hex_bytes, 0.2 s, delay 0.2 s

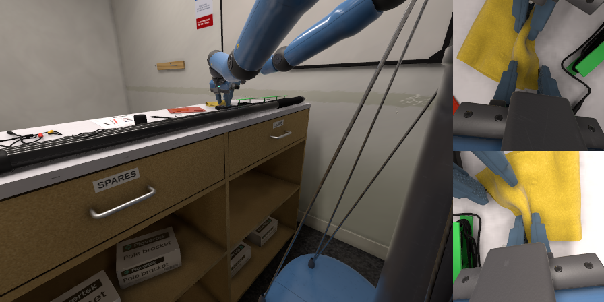R -1 122 1134, -23 95 -19, -77 -5 64, 11. L -16 116 1063, 11 84 54, 93 10 -35, 33. Camera 1041, -1 34 94, 100 2 0

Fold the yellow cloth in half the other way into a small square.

7FF7FF800800800800EE57FD807800809812801B91
